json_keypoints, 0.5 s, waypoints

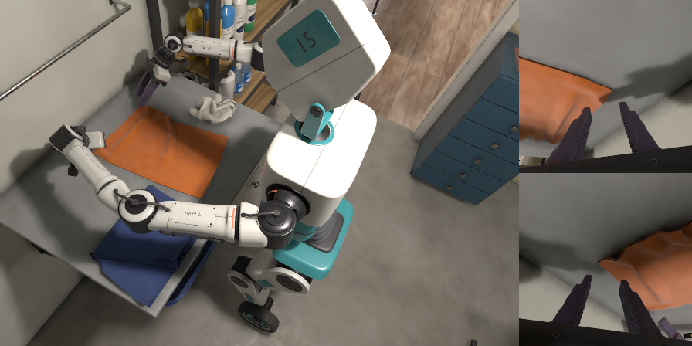R 723 -87 225, 35 46 -81, -75 66 5, 48. L 718 161 224, 34 -47 -81, 79 62 -2, 49. Base. Camera 3 602 1201, 16 -53 -83, -88 -45 12
{"right": {"points": [681.0, -142.4, 322.3, 748.7, -109.5, 222.8, 697.6, -64.4, 226.4]}, "left": {"points": [676.3, 217.4, 321.3, 744.7, 182.3, 223.0, 690.5, 139.9, 224.5]}, "base": [0.0, 0.0, 0.000]}

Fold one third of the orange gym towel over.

{"right": {"points": [687.5, -144.4, 285.2, 752.0, -107.1, 185.2, 700.3, -63.0, 191.5]}, "left": {"points": [682.6, 218.5, 284.5, 748.1, 182.2, 184.6, 696.9, 136.6, 191.3]}}
